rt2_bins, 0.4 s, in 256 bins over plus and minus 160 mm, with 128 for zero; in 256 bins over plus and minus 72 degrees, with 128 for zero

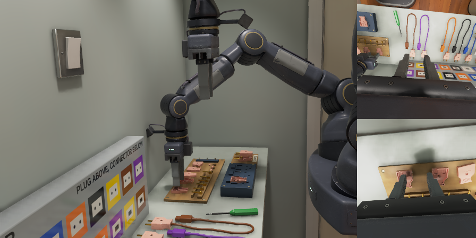R 554 19 38, 0 0 -100, 1 -100 0, 42. L 413 270 326, -1 0 -100, 0 100 0, 30. Base. Camera 269 1054 417, 25 -95 -18, -97 -25 -5

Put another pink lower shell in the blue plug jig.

0 128 130 130 128 128 128 157 128 128 128 128 128 128 186 128 128 128
